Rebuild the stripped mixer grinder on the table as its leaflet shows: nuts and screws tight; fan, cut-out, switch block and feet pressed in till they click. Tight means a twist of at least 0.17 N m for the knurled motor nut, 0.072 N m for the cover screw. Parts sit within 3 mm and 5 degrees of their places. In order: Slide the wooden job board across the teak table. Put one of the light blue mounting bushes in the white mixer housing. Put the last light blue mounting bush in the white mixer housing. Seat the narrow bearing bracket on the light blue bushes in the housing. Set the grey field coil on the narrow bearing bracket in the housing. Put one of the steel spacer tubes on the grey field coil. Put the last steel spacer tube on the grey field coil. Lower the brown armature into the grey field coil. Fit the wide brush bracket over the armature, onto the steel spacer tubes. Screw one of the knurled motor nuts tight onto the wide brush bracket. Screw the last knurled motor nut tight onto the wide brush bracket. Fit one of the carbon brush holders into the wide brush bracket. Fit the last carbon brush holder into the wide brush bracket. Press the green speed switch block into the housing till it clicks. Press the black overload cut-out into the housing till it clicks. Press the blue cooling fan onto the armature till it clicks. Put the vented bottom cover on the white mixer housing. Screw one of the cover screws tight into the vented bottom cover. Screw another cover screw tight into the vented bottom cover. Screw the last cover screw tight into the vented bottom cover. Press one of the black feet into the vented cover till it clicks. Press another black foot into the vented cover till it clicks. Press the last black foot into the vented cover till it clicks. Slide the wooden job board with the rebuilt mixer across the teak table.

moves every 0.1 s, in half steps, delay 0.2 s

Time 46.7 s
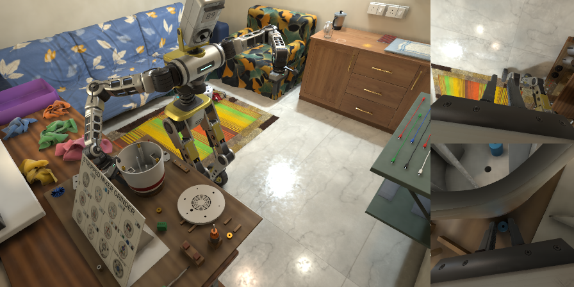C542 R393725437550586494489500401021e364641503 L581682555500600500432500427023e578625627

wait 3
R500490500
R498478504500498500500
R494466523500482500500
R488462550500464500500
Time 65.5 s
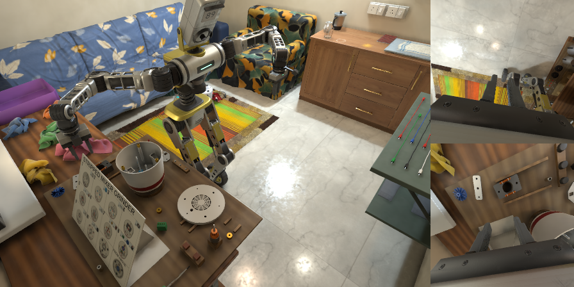C542 R356681437500600501580499560049e363633508 L581682555500600500432500427023e578626627

R439590510501512502500e503534491
R442592511500514500500e505536489
R442590511498512501500e506538484
R450578508499510503500e508536483
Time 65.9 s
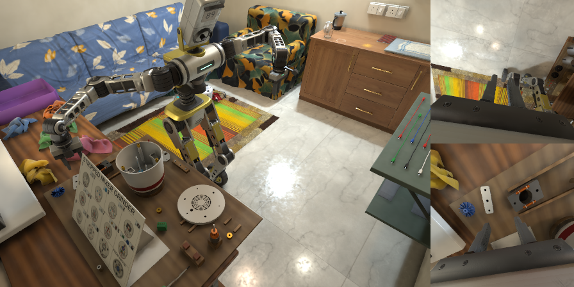C542 R342699439500600501586499551052e363639507 L581682555500600500432500427023e578626627

R460564506499508503500
R476548504
R489534502500502500500
R497518499
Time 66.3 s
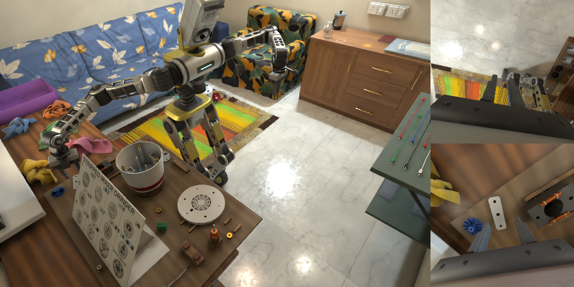C542 R331716441500600501590500544052e365647503 L581682555500600500432500427023e578626627

R499506498
hold
hold
hold
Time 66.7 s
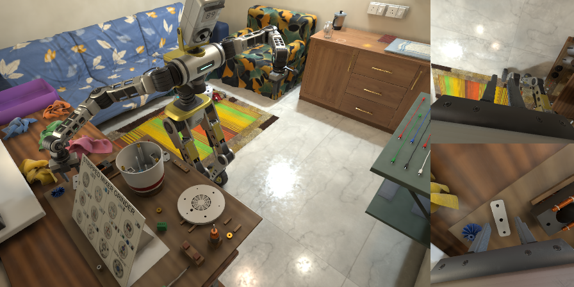C542 R329720441500600501590500543052e365649501 L581682555500600500432500427023e578626627

R499512498498502501500
R498524497497502499500
R496528498
R499526498
R500520500
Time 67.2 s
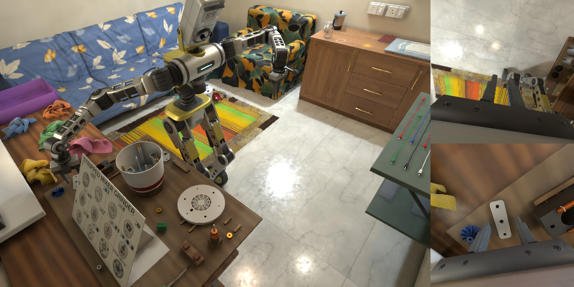C542 R329724441500600500591500542052e366650501 L581682555500600500432500427023e578626627

R500512500
R500506500
hold
hold
